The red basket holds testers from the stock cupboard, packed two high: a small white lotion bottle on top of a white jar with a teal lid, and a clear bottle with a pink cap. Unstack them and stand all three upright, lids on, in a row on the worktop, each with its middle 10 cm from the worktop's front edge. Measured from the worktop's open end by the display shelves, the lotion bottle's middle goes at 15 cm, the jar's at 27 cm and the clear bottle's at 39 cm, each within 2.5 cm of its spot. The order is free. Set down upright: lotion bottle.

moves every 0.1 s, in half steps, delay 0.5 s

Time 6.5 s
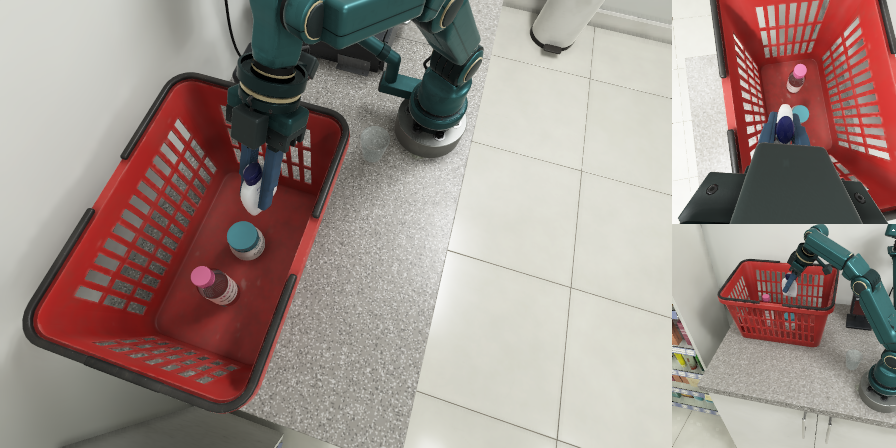C569 R479606302475589462417500555018

R575564393499484498500
R558586396499484498500
R543602402498484501500
R528614408498486501500
R517622415498486501500
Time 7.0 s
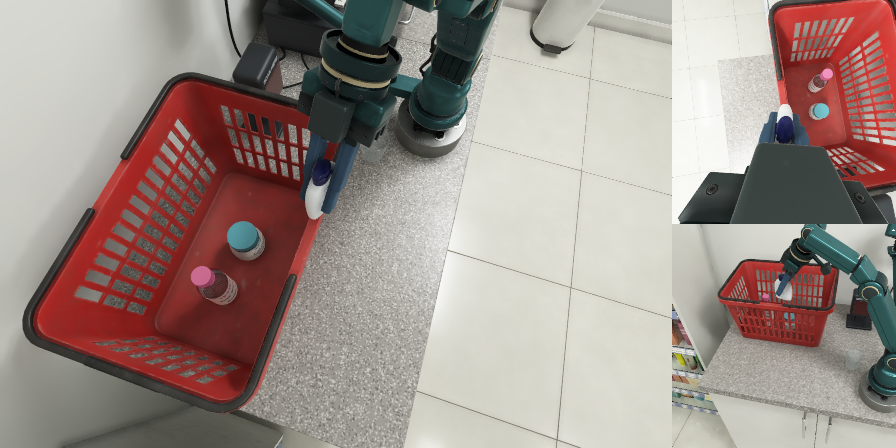C569 R500599291476589461414499551018

R508628421500486500500
R504632427500486500500
R503636433500488500500
R502638437498490499500
R500634446498492499500
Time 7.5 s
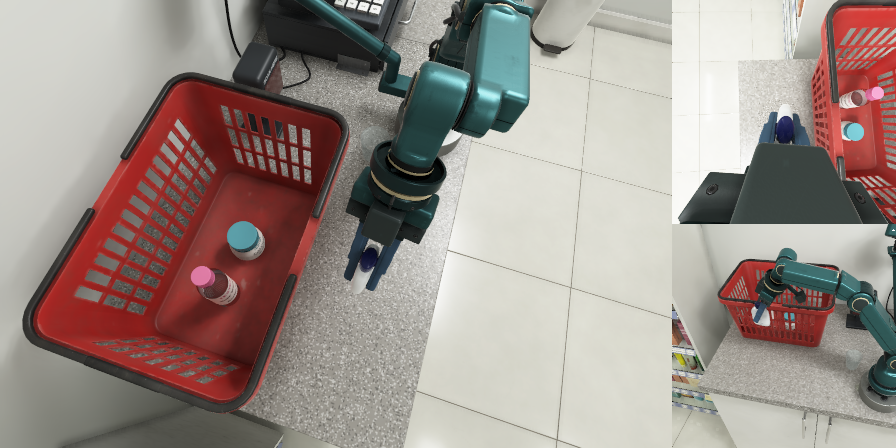C569 R510617271480589459409500542018

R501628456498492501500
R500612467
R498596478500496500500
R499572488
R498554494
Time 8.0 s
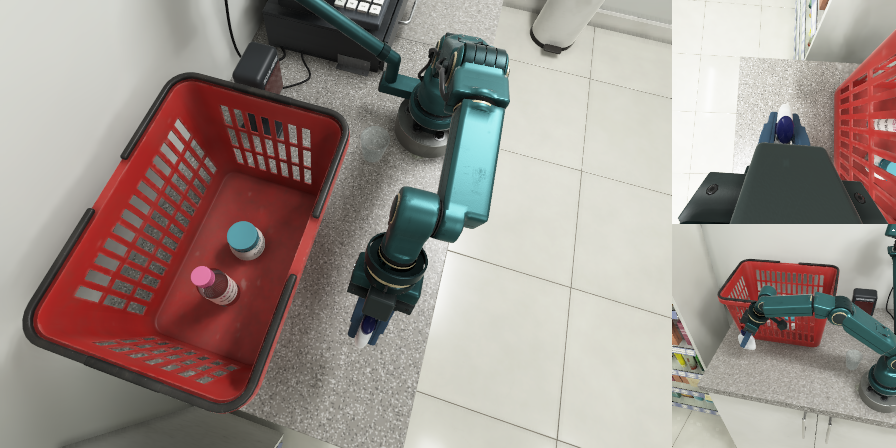C569 R512643257484589458406500535018

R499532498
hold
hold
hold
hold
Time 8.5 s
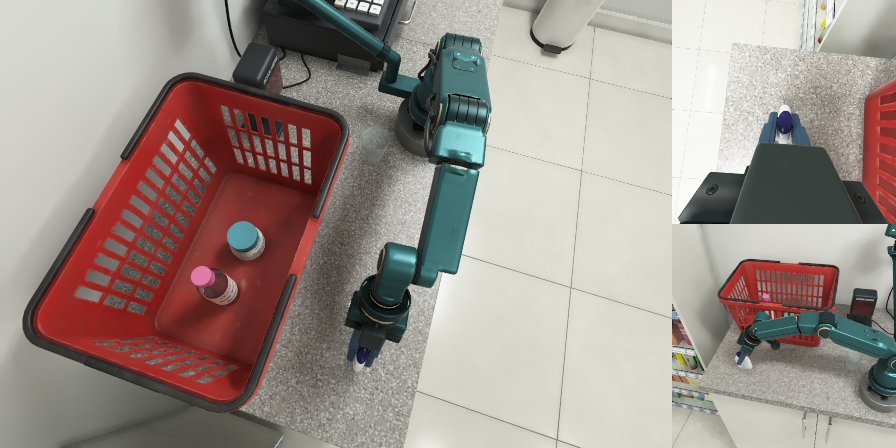C569 R512662252486589457405500532019

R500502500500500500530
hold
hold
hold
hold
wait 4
